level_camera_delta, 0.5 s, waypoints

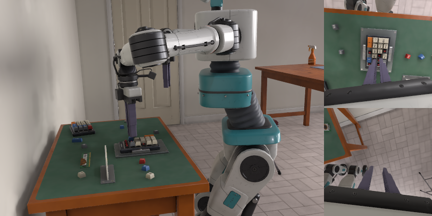R 16 269 1727, 0 100 0, 24 0 97, 33. L -116 337 1110, 2 100 1, 39 0 -92, 10. Base. Camera 1181, -1 22 98, 100 4 0

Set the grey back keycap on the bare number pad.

R499500500 L489504612508393494521 B500500500
